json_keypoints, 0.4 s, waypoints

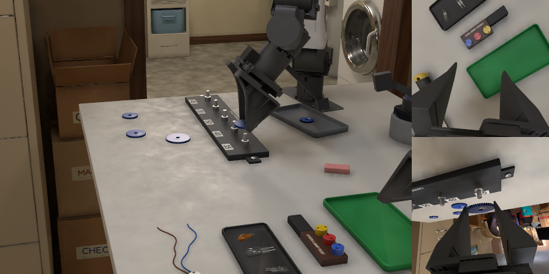R 345 -70 59, 61 -15 -77, 23 97 -1, 44. L 341 331 102, 39 -23 -89, -78 -60 -19, 75. Camera 867 911 467, -38 -85 -37, -92 40 1
{"right": {"points": [271.8, -51.4, 151.8, 338.1, -100.8, 59.2, 352.9, -39.0, 58.7]}, "left": {"points": [294.3, 358.6, 209.2, 304.3, 303.2, 93.0, 378.4, 359.7, 111.2]}}

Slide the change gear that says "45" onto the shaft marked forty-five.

{"right": {"points": [249.7, -227.2, 160.6, 329.9, -235.9, 67.8, 317.0, -183.2, 67.5]}}
